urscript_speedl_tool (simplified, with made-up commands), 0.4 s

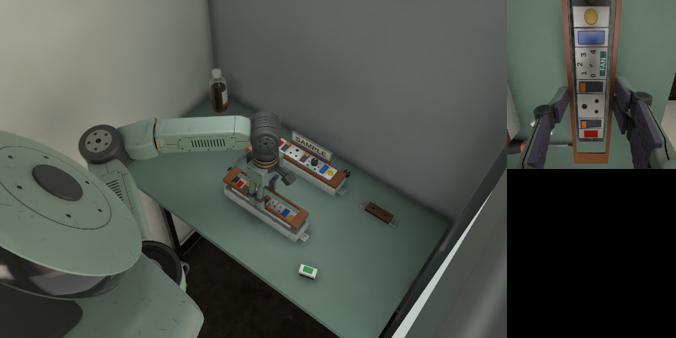R 15 1042 704, 0 100 0, -62 0 -78, 55. Base. Camera 1130, -1 80 60, 100 1 0

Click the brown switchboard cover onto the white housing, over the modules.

speedl(in_tool([0.001, 0.002, 0.010, 0.02, -0.01, 0.00]), a=5)
rq_move(163)
set_base([0.000, 0.000, 0.000])
